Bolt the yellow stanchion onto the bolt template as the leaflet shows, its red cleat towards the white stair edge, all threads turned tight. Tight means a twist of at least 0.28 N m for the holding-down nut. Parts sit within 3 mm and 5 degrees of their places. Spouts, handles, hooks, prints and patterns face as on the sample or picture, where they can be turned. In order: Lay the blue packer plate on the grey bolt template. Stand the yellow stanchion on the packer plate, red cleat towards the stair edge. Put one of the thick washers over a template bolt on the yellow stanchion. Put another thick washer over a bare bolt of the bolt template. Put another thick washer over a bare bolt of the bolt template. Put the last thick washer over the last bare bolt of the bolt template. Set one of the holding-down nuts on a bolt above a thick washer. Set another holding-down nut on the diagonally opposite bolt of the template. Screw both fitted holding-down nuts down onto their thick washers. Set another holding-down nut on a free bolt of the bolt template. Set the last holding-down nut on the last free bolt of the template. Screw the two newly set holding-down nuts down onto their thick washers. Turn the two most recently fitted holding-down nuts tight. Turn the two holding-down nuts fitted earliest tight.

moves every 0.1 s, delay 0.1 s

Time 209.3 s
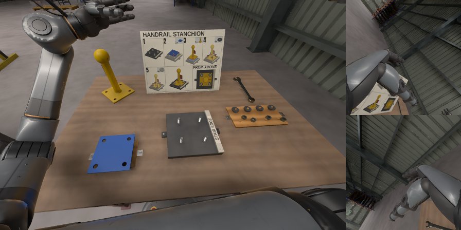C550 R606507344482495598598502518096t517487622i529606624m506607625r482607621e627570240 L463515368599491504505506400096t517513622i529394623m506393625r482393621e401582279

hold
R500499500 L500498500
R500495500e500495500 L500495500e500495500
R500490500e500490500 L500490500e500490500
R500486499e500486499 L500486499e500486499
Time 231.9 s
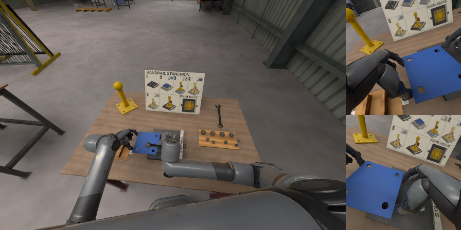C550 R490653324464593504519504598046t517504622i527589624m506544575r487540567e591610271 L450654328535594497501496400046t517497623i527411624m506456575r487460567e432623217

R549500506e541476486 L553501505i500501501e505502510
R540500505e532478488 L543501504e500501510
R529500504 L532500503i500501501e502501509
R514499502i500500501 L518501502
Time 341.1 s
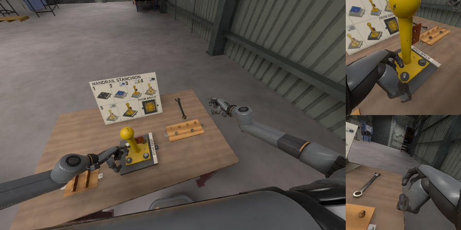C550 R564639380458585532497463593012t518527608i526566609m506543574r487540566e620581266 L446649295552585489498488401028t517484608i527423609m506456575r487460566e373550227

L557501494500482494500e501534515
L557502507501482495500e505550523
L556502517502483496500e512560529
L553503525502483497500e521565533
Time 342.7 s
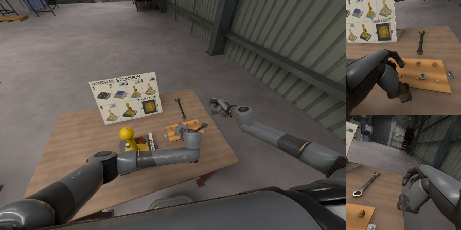C550 R564639380458585532497463593012t518527608i526566609m506543574r487540566e619581265 L526656348530592527573496432028t517484608i527423609m506456575r487460566e448603280

L505502507499499501500
L498500502500500500500
hold
hold
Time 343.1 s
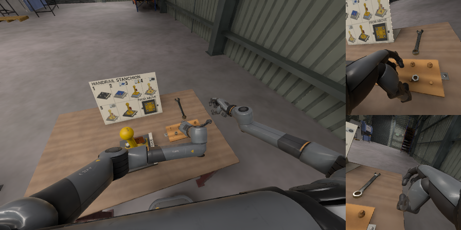C550 R564639380458585532497463593012t518527608i526566609m506543574r487540566e620581266 L528657350528592526574496433028t517484608i527423609m506456575r487460566e452602281

hold
hold
R501500500 L500500500
hold
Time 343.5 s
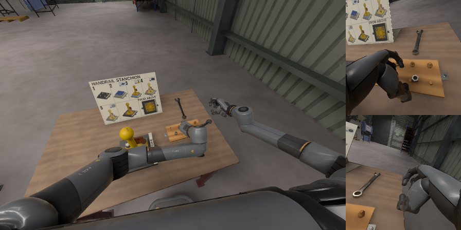C550 R564639380458585532497463593012t518527608i526566609m506543574r487540566e619581265 L527657350528592526574496433028t517484608i527423609m506456575r487460566e451602281

L500500500
hold
hold
L506501506500499500500
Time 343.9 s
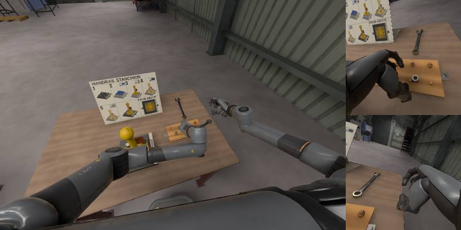C550 R564639380458585532497463593012t518527608i526566609m506543574r487540566e619581265 L527657350528592526574496433028t517484608i527423609m506456575r487460566e452602281

L511503510499497501500e520491506
L509502507e515491506
L503500503
hold
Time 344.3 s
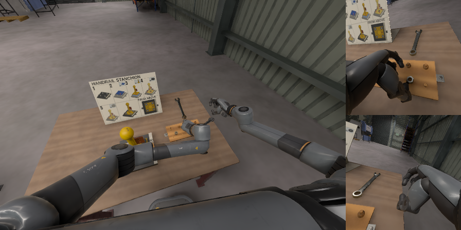C550 R564639380458585532497463593012t518527608i526566609m506543574r487540566e619581265 L530658353527593526576496435028t517484608i527423609m506456575r487460566e457600283

hold
hold
hold
L506511504t501495500i500505500e509493504
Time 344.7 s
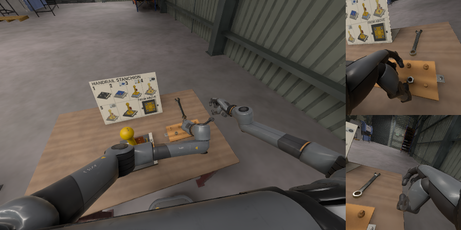C550 R564639380458585532497463593012t518527608i526566609m506543574r487540566e620581265 L531658353527593526575496435028t517484608i527423609m506456575r487460566e457600283

L509521508e518488506
L506520507i499505500e515490504
L502514502t500497500i500505500e508495502
L500507500i500505500e503499501
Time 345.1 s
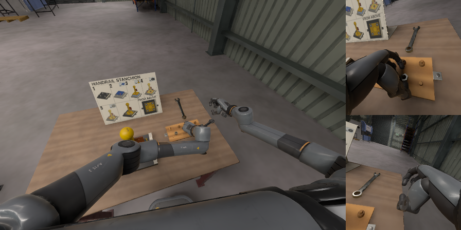C550 R564639380458585532497463593012t518527608i526566609m506543574r487540566e619581265 L533666355527593526575497434020t518479608i526429609m506456575r487460566e463596285

Lt500498500i500505500e500500501
Lt500497500i500505500
Lt500497500i500505500
L500500500500499500500t500497500i500505500
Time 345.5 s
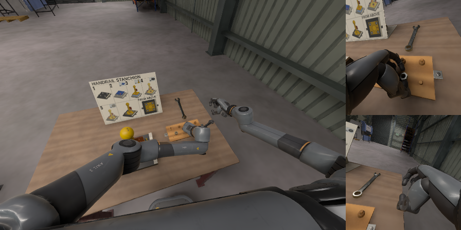C550 R564639380458585532497463593012t518527608i526566609m506543574r487540566e620581265 L533666355527593526575496434013t518476608i526435609m506456575r487460566e463596285

Lt500496500i500505500
Li500505500
Lt500496500i500505500
Lt500498500i500503500
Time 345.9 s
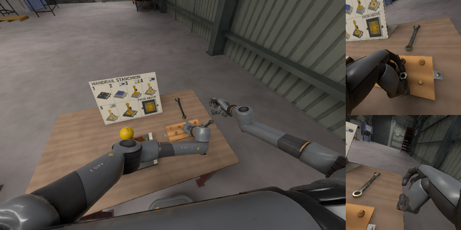C550 R564639380458585532497463593012t518527608i526566609m506543574r487540566e620581265 L533666355527593526576496435007t518473608i525441609m506456575r487460566e463596285

Lt500499499i500502499m500500499
Lt501496498i500504497m500500497r500500497
Lt501494497i500506496
Lm500500497r500500497
Lt500493498i499507497m500500497r500500497
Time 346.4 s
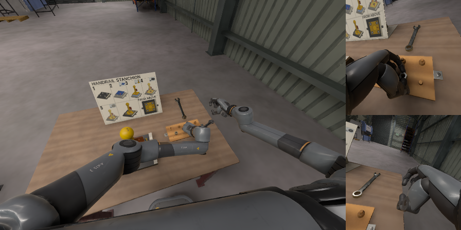C550 R564639380458585532497463593012t518527608i526566609m506543574r487540566e619581265 L533666355527593526576496435005t518471607i525441609m506456572r487460564e463596285

Lm500500497r500500497e499496503
Lt501494498m500500497
Lm500500497r500500497
hold
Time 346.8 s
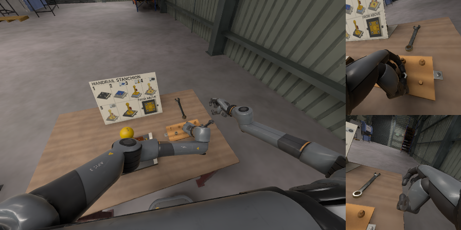C550 R564639380458585532497463593012t518527608i526566609m506543574r487540566e620581265 L533666355527593526576496435005t517471607i525441609m506456569r487460561e463595286

Lm500500497r500499497
hold
hold
Rt500494500i501506500 L499495500i499508496m500499498r500499499
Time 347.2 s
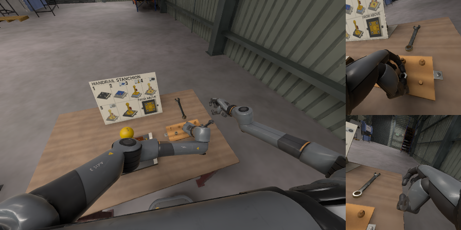C550 R564639380458585532497463593012t518527608i526566609m506543574r487540566e620581265 L533666355527593526576496435005t517471607i525441609m506456565r487459558e463595286

Rt500490500i501510500 L498489498e491493508
Rt500490500 L492482495501499499500e481489513
L485480489501498496500e469498508
Ri500502500 L470486477502494490500
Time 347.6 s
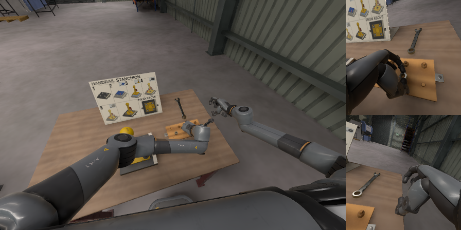C550 R564639380458585532497463593027t518516608i527576609m506543574r487540566e619581265 L530659353529592528577495436006t517471608i525441609m506455564r487458557e455593289

R495500498 L457494465504489485500
R478505489497500503500 L451496458505489486500e436532465
R459511480493500505500 L451494457504491490500e446539447
R451515475491500506500 L451492457504492495500e456538436
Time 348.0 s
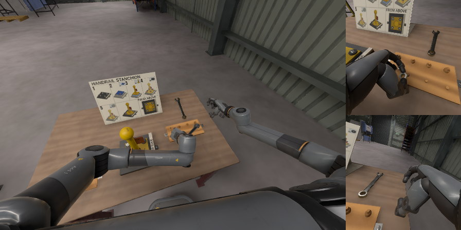C550 R555641376454585528498468595028t517516608i527576609m506543574r487540566e620579267 L511656337540583538583484447006t517471608i525441609m506455564r487458557e429605276

R451515475490499505500 L452491458504493499500e465532430
R452517475489497503500 L452493459504494502500e473525428
R452516475489496501500 L452494460504494504500e473513435
R451517474489494498500 L450497461504493505500e474504441
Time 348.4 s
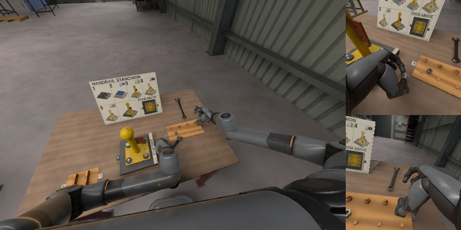C550 R534649364449585513496482598028t518516608i527576609m506543574r487540566e617576277 L490653319535581546588488454006t517471608i525441609m506455564r487458557e416615247

R452517474489492495500 L449499463503492506500e476498442
R457516475489491491500 L446502465500493506500e475492446
R463514478491492489500 L444503469497494506500e469482458
R473511483493494491500 L442501475493497507500e464472470
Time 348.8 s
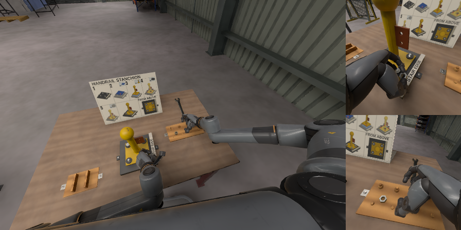C550 R516655353459591495484498599028t518516608i527576609m506543574r487540566e609570293 L467652305524584549593495462006t517471608i525441609m506455564r487458557e403611225

R482507488495496494500 L442497481490500506500e461463478
R491504494 L445495484489502505500e462458483
L452495487490502504500e468459487
R500499500500499500500 L469499497494501503500
